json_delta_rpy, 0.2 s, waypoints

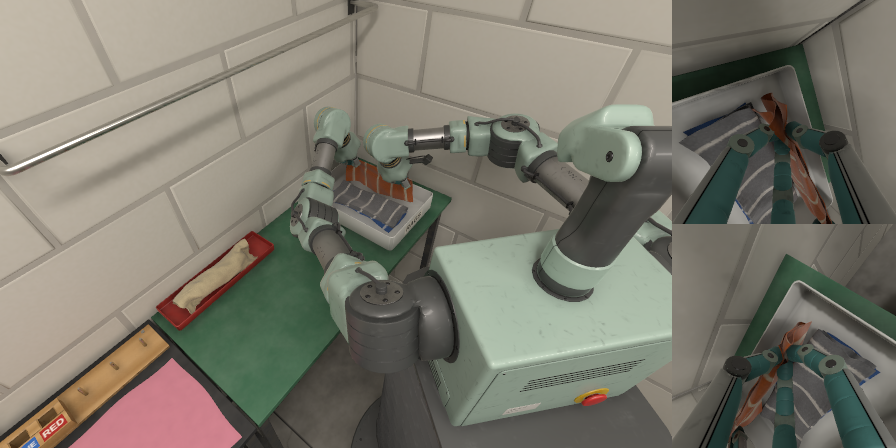R 611 0 943, 38 -40 -84, -57 61 -55, 3, tips 0 -8 148, 10 6 148, -7 6 148. L 739 124 941, 44 -32 -84, 69 -48 54, 1, tips 0 11 148, 5 -5 148, -5 -5 148. Base. Camera -189 309 1625, 69 -9 -72, -16 -99 -3

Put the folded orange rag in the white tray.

{"right": {"position": {"x": -6.0, "y": 6.5, "z": -6.1}, "rotation": {"roll": -0.3, "pitch": 0.0, "yaw": 0.0}, "grip": 0.11, "thumb": {"thumb_x": 0.0, "thumb_y": 19.9, "thumb_z": -11.6}, "index": {"index_x": -23.5, "index_y": -13.4, "index_z": -16.8}, "middle": {"middle_x": 24.1, "middle_y": -15.3, "middle_z": -18.0}}, "left": {"position": {"x": -6.6, "y": 6.0, "z": -5.3}, "rotation": {"roll": 0.0, "pitch": -0.1, "yaw": -0.5}, "grip": 0.13, "thumb": {"thumb_x": 0.0, "thumb_y": -20.7, "thumb_z": -11.6}, "index": {"index_x": -22.6, "index_y": 15.4, "index_z": -17.6}, "middle": {"middle_x": 23.5, "middle_y": 15.5, "middle_z": -18.6}}, "base": {"forward": 0.0, "left": -0.1, "turn_left": 0.0}}
